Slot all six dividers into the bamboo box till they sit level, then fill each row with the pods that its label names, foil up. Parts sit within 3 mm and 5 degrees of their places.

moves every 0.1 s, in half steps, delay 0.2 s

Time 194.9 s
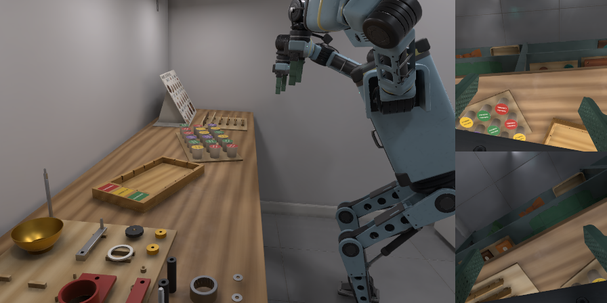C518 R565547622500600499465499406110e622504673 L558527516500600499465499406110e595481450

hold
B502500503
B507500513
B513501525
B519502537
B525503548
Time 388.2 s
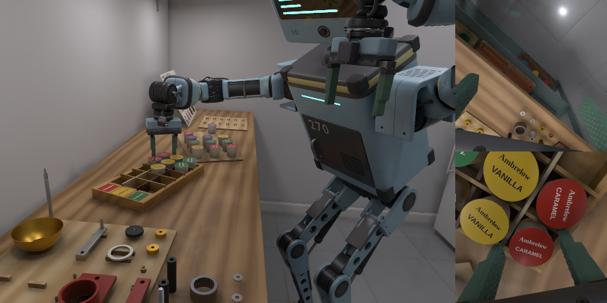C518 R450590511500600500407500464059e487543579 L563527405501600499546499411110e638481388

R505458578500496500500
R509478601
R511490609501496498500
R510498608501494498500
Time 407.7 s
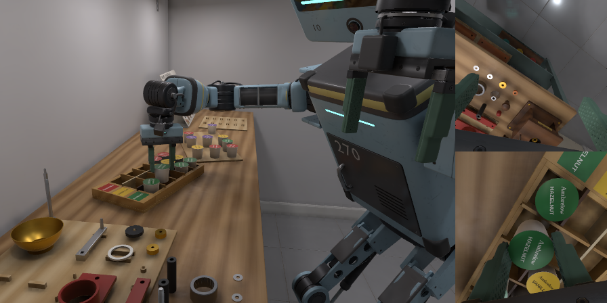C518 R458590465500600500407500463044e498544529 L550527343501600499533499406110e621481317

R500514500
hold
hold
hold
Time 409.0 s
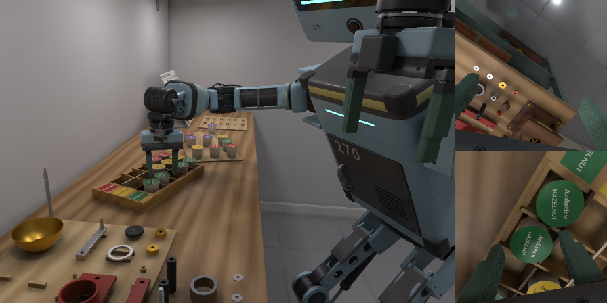C518 R458588465500600500407499464059e499544530 L550527343501600499533499406110e621481317

R534460571
R541478588
R544492595
R546498596
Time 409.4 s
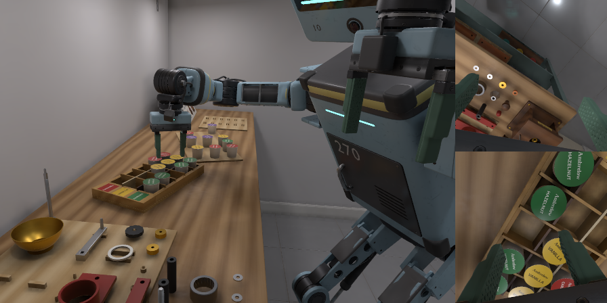C518 R464579477499600500407499464059e502540539 L550527343500600499533499406110e621481317

R546500596
R546500596
R544500595
R546500596
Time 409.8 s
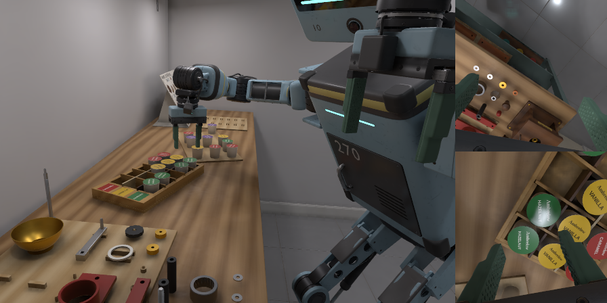C518 R474578497499600499407499464059e515539558 L550527343500600500533499406110e621481317

R547500594
R547498594
R544498595
R546500596
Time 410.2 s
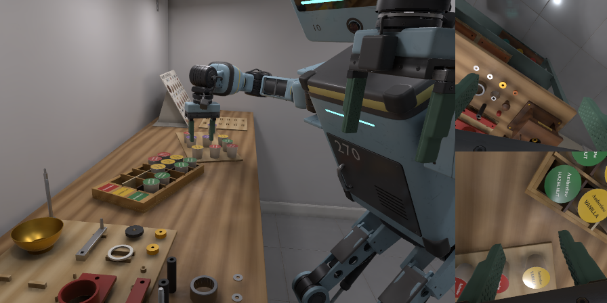C518 R484579518499600499407499464059e533534573 L550527343500600500533499406110e621481317

R546500596e596472532
R547498594e596480525
R546498596
R544500590503500499500
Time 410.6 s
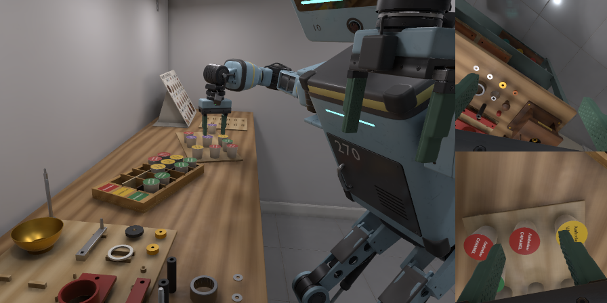C518 R494578539499600499407499464059e554528582 L550527343500600500533499406110e621481317

R540500581
R533498568
R527498556
R518500537
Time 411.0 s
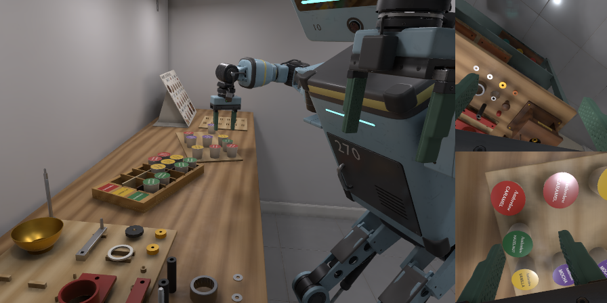C518 R503578559499600500407499464059e576523585 L550527343500600499533499406110e621481317

hold
R501500503
hold
hold
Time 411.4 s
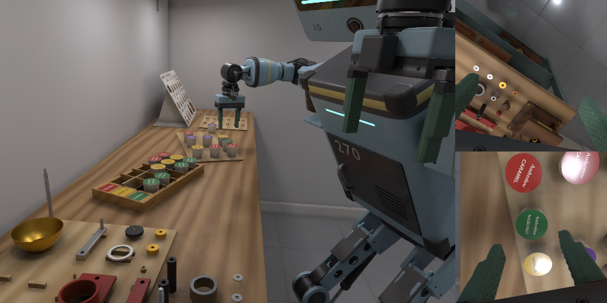C518 R506578564499600500407499464059e580522585 L550527343500600499533499406110e621481317

R500526500
R500554500e497508501
R501562498
R499556497
R500544500
